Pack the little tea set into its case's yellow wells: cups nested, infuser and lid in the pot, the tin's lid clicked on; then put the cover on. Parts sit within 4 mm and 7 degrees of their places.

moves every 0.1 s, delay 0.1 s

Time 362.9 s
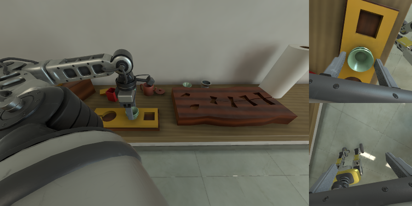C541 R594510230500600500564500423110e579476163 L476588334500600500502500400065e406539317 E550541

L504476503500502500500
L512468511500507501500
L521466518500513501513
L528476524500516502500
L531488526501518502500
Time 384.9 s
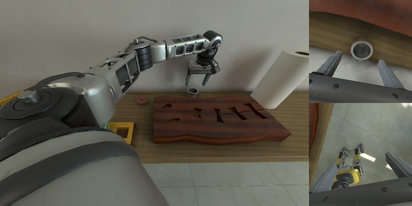C541 R594510230500600500564500423110e579476163 L555581378500599513400500496082e488533346 E550541

L499525499
L500519500
L500511500
hold
hold
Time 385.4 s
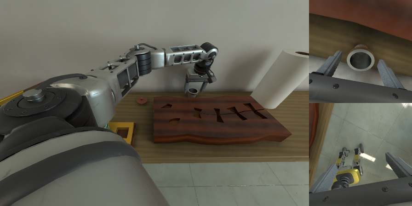C541 R594510230500600500564500423110e579476163 L554591378499599513400500496082e487537346 E550541

L500500500500501500465
hold
hold
hold
L499498500
L499490500
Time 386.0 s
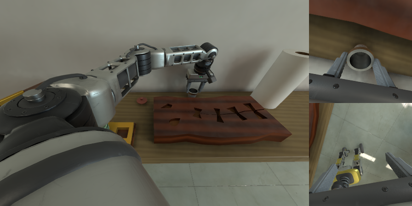C541 R594510230500600500564500423110e579476163 L554591378499599513400500497058e487537346 E550541

L498480499
L493468496
L486460493
L478460490
L472464487
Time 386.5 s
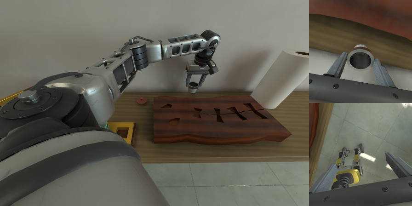C541 R594510230500600500564500423110e579476163 L552581376500599514400500497058e483532347 E550541

L468469485
L465473483
L467476484
L471480486
L480489490
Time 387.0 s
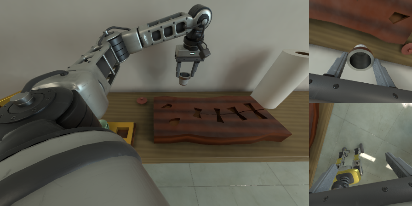C541 R594510230500600500564500423110e579476163 L534561368500599514400500497058e466527348 E550541

L488498494
L495501497
hold
hold
hold
B499500506
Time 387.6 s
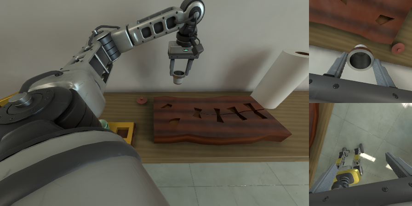C541 R594510230500600500564500423110e579476163 L528559365500599513400500497058e460527348 E550541

B499500517
B500500530
L498501501 B501500541
R500500502 L499501501499499500500 B500500551
L499500500 B500500560
